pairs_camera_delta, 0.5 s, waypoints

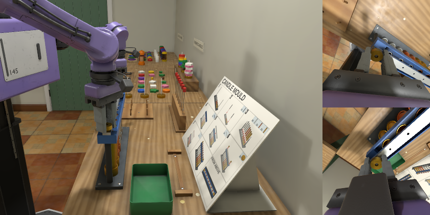R -151 48 712, -3 93 36, 51 -29 81, 28. L -175 -79 1050, -2 94 35, 44 33 -83, 28. Base. Camera 498, 2 -93 -35

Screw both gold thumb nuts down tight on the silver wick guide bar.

R: position x=+4 y=+1 z=-1 rotation rx=-2.1 ry=+57.8 rz=+21.9 grip=-10 | L: position x=+2 y=+0 z=+1 rotation rx=-1.6 ry=+63.9 rz=+24.2 grip=-10 | base forward=+0 left=+0 turn_left=+0.0
